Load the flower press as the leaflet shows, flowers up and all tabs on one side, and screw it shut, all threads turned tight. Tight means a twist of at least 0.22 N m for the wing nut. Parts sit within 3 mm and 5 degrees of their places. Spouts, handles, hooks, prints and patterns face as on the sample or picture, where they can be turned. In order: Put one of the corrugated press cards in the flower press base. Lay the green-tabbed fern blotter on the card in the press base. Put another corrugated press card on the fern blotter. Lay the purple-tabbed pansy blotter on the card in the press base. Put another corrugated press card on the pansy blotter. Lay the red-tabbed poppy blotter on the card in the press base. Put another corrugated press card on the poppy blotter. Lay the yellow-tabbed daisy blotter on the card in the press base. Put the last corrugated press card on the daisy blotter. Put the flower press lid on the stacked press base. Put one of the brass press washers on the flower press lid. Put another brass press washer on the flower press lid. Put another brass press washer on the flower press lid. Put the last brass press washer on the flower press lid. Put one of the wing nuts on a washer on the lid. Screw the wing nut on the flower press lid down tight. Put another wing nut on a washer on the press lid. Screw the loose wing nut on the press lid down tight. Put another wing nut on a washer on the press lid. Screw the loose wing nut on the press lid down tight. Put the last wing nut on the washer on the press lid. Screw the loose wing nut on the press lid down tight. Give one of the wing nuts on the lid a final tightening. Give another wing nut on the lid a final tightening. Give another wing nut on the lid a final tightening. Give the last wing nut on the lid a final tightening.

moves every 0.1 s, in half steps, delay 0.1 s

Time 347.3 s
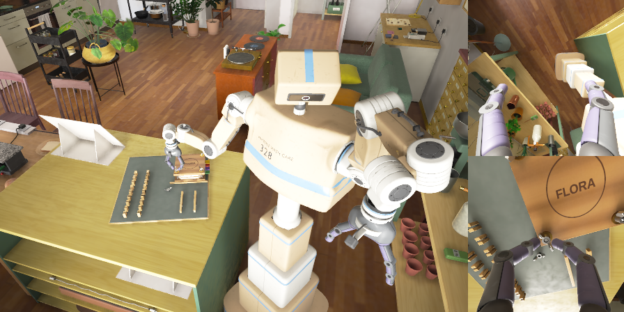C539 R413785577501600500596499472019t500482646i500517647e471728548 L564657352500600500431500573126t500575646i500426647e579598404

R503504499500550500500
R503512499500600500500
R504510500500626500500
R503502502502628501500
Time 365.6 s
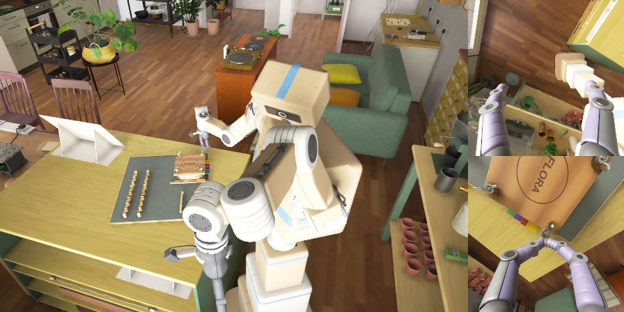C539 R451778611500600500446500584000t500492646i500507647e492719560 L485657336500600500477500597126t500575646i500426647e525598374

hold
hold
hold
R497506505502500501500
R493516512505500503500
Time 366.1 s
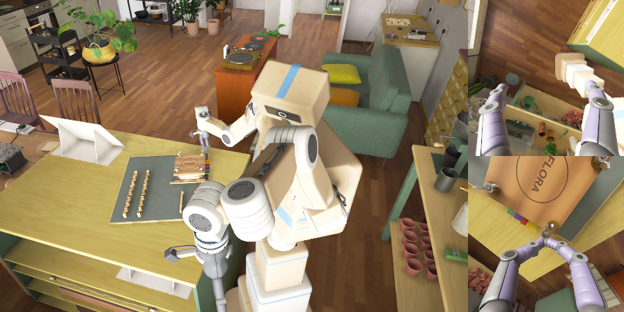C539 R451778611500600500446500584000t500492646i500507647e492719560 L485657336500600500477500597126t500575646i500426647e525598374

R492522514
R494520510503500502500
R497510505503500502500
hold
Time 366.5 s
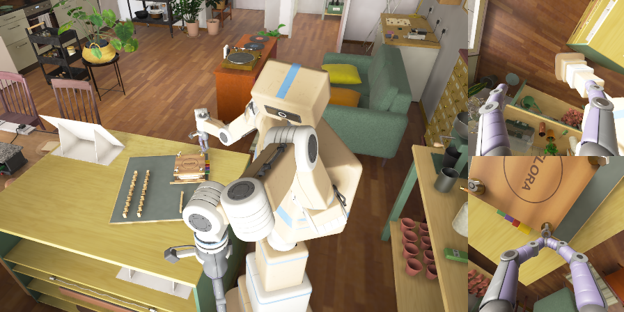C539 R449783614499600502446498584000t500492646i500507647e490718560 L485657336500600500477500597126t500575646i500426647e525598374

hold
hold
hold
R503500499
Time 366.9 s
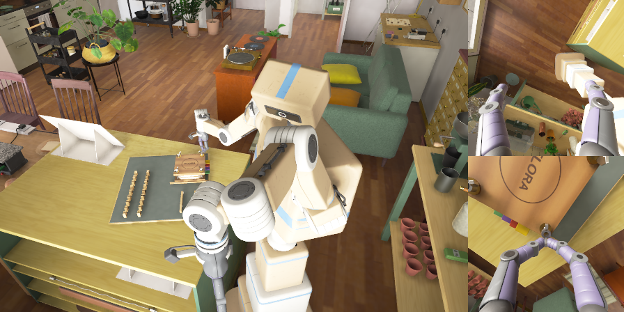C539 R449783614498600503446496584000t500492646i500507647e490718560 L485657336500600500477500597126t500575646i500426647e525598374

R503504499
R502506497
R502504497
R504504498
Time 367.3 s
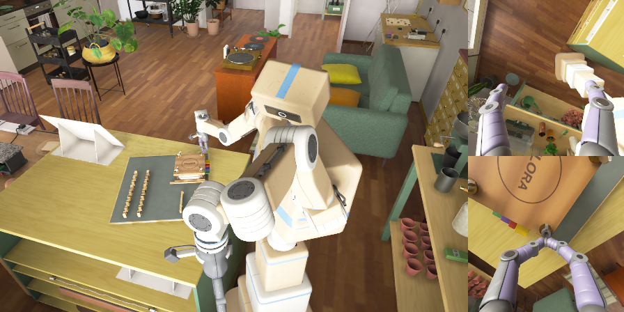C539 R449785614498600503446496584000t500492646i500507647e489718559 L485657336500600500477500597126t500575646i500426647e525598374

R503504499
R503502499
hold
hold
Rt500504498i500493497
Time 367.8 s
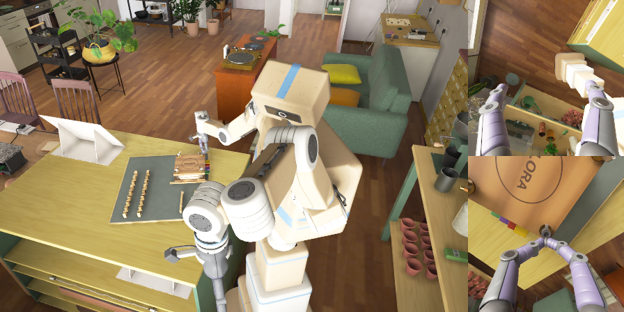C539 R449786614498600503446496584000t500492646i500507647e489718559 L485657336500600500477500597126t500575646i500426647e525598374

Rt500499500i500499500
Rt500498500i500502500
Rt500496500i500504500
Rt500492500i500509500
Rt500492500i500509500
Rt500495500i500506500
Rt500499500
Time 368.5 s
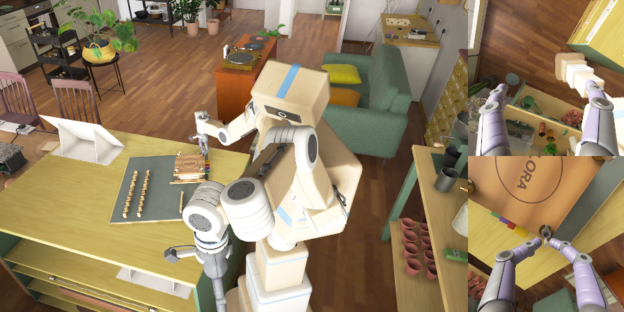C539 R449786614498600503446496584015t500484646i500515647e489718559 L485657336500600500477500597126t500575646i500426647e525598374

hold
hold
R501492498
R501482498
R500474496498488499500
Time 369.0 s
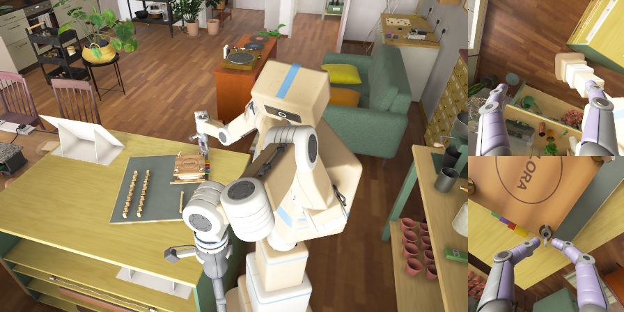C539 R449785614498600503446496584018t500483646i500517647e489718559 L485657336500600500477500597126t500575646i500426647e525598374

R499474495498466499500
R496478495498440499500
R496484495498418499500
R496490495498402499500
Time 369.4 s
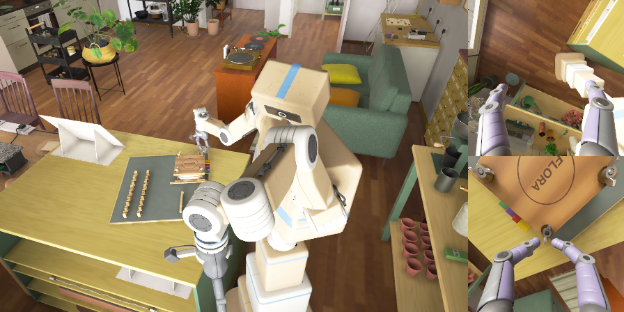C539 R448781613498600502424498565018t500483646i500517647e490718560 L485657336500600500477500597126t500575646i500426647e525598374

R497494494498394499500
R496496495499388497500
R498496496501390498500
R498498496500386500500
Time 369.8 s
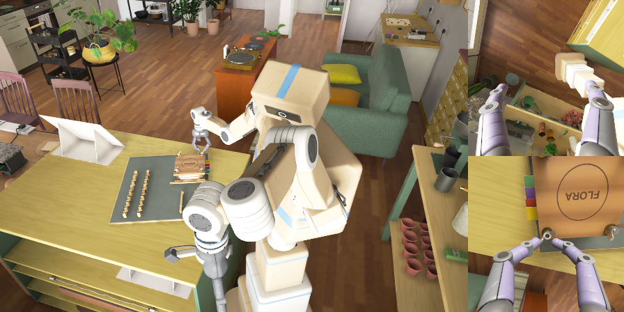C539 R446781613500600500400500494018t500483646i500517647e491718561 L485657336500600500477500597126t500575646i500426647e525598374

R500496496500388500500
R500496496500388500500
R501496498500384500500
R503504499498384499500
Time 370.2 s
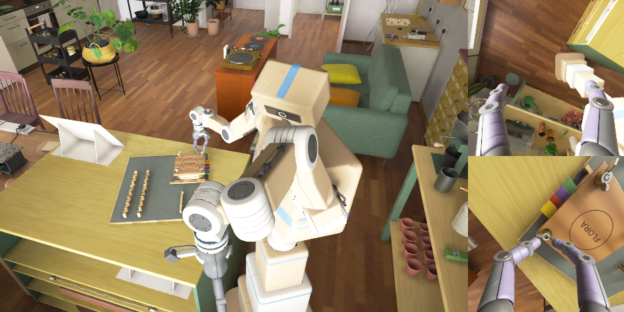C539 R446781612500600500435500424018t500483646i500517647e492717563 L485657336500600500477500597126t500575646i500426647e525598374

R503514499500380500500
R504522498499432502500e501490514
R504520498499524502500e499504495
R502512497499596502500e493512480
